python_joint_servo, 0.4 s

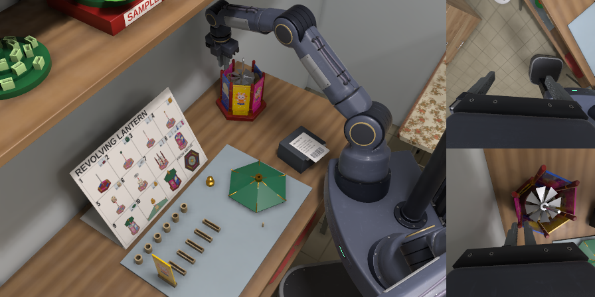R joints 38 42 -24 53 -4 70 -95, 388 -680 194, -9 -9 -99, -68 73 0, 13. L joints 13 4 -9 88 -18 82 -20, 372 426 374, 0 0 -100, 0 -100 0, 110. Torso joints 577. Base. Camera 603 616 1257, -11 -64 -76, -99 15 1
right.servo_j([0.665, 0.728, -0.414, 0.928, -0.066, 1.223, -1.655])
right.gripper.move(0.013)
left.servo_j([0.224, 0.064, -0.154, 1.528, -0.319, 1.425, -0.350])
left.gripper.move(0.110)
torso.move(0.577)
base.move(0.000, 0.000, 0.000)

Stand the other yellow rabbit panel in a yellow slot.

right.servo_j([0.444, 0.665, -0.459, 1.029, -0.084, 1.278, -1.292])
right.gripper.move(0.018)
